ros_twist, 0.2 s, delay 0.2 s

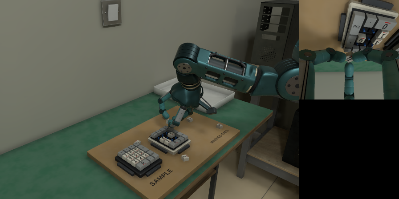R 513 -23 934, 43 -2 -90, 64 72 29, 14, tips 0 -16 136, 13 8 137, -14 8 137. Base. Camera 361 683 1350, 27 -86 -43, -95 -30 0

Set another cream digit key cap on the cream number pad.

twist: {linear: {x: 0.019, y: 0.059, z: -0.023}, angular: {x: -0.24, y: 0.70, z: 1.29}}
gripper: {position: 0.000}
thumb: {thumb_x: 0.000, thumb_y: 0.000, thumb_z: 0.000}
index: {index_x: 0.000, index_y: 0.000, index_z: 0.000}
middle: {middle_x: 0.000, middle_y: 0.000, middle_z: 0.000}
cmd_vel: {linear: {x: 0.000, y: 0.000}, angular: {z: 0.00}}
